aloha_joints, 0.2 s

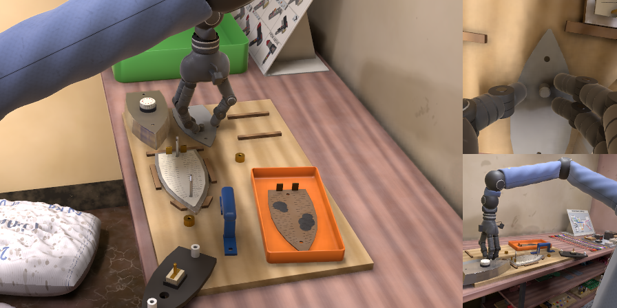R joints 116 12 -112 103 -69 21 3, 707 74 48, -1 0 -100, -100 6 1, 29, tips 0 -27 177, 15 25 178, -15 25 178. Torso joints 548. Base. Camera 220 -1218 830, 34 78 -53, 93 -38 3
[2.021, 0.217, -1.951, 1.800, -1.199, 0.365, 0.055, 0.19, 0.000, -0.027, 0.177, 0.015, 0.025, 0.178, -0.015, 0.025, 0.178, 0.548, 0.000, 0.000, 0.000]

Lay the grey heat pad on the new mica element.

[2.016, 0.218, -1.953, 1.803, -1.196, 0.358, 0.057, 0.19, 0.000, -0.027, 0.177, 0.015, 0.025, 0.178, -0.015, 0.025, 0.178, 0.548, 0.000, 0.000, 0.000]
